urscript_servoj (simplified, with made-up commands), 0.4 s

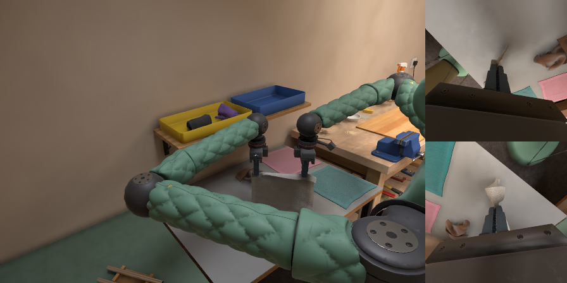R joints 104 48 -101 135 96 -83 41, 532 -127 243, 0 1 -100, -71 70 0, 4. L joints 90 32 -86 114 91 -93 -53, 664 6 244, 0 -1 -100, 71 -71 1, 3. Torso joints 654. Camera -49 678 856, 75 -50 -43, -57 -82 -6
right: servoj([1.8125, 0.8384, -1.7551, 2.3614, 1.6728, -1.4482, 0.7124])
right: rq_move(246)
left: servoj([1.5732, 0.5580, -1.5058, 1.9927, 1.5897, -1.6216, -0.9194])
left: rq_move(247)
set_torso([0.654])

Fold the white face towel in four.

right: servoj([1.8424, 0.8303, -1.7276, 2.3360, 1.7237, -1.4758, 0.4460])
right: rq_move(255)
left: servoj([1.5998, 0.6307, -1.4808, 2.0826, 1.6299, -1.6474, -0.6408])
left: rq_move(255)
